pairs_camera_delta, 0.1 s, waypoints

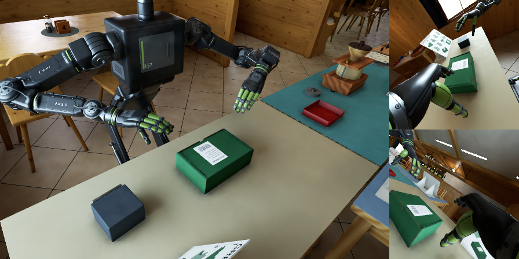R -122 17 857, 66 69 32, 71 -43 -56, 96, tips 15 -13 123, 21 105 124, 4 106 126, -13 107 122, -28 104 102. L 190 -106 1039, -26 81 52, 45 -37 81, 96, tips 15 12 123, 21 -104 125, 4 -107 125, -13 -107 122, -28 -103 103. Base. Camera 1517, 6 -79 -62

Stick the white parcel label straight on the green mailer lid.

done
